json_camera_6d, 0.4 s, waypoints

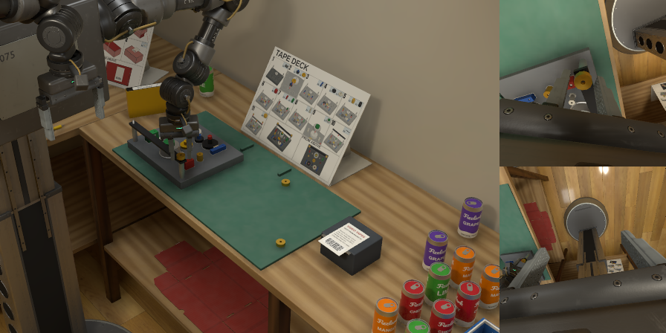R -359 -90 1534, 0 82 57, -72 40 -57, 110. L -201 -35 2181, 0 82 57, -99 8 -11, 37. Base. Camera 1335, 0 -82 -57
{"right": {"position": [-0.359, -0.090, 1.534], "rotation": [0.698, 0.408, -0.589, -0.716, 0.399, -0.572], "gripper": 0.110}, "left": {"position": [-0.201, -0.035, 2.181], "rotation": [0.135, 0.565, -0.814, -0.991, 0.079, -0.109], "gripper": 0.037}, "base": [0.000, 0.000, 0.000]}

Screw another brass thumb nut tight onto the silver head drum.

{"right": {"position": [-0.359, -0.090, 1.534], "rotation": [0.698, 0.408, -0.589, -0.716, 0.400, -0.572], "gripper": 0.110}, "left": {"position": [-0.188, -0.047, 2.155], "rotation": [0.247, 0.552, -0.797, -0.969, 0.142, -0.202], "gripper": 0.037}, "base": [0.000, 0.000, 0.000]}
